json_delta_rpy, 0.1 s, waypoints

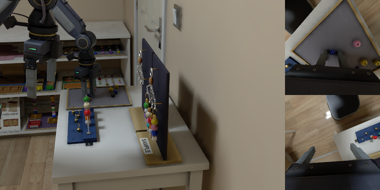R 377 -311 268, -11 2 -99, 30 95 -2, 110. L 495 224 21, -1 0 -100, 71 71 -1, 33. Base. Camera 486 -1196 594, 15 91 -38, 99 -16 0

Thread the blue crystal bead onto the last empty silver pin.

{"right": {"position": {"x": 0.0, "y": 0.2, "z": 0.1}}, "left": {"position": {"x": -0.3, "y": -0.1, "z": -6.8}, "rotation": {"roll": -0.1, "pitch": 0.0, "yaw": 0.0}}, "base": {"forward": -0.5, "left": 0.0, "turn_left": 0.0}}
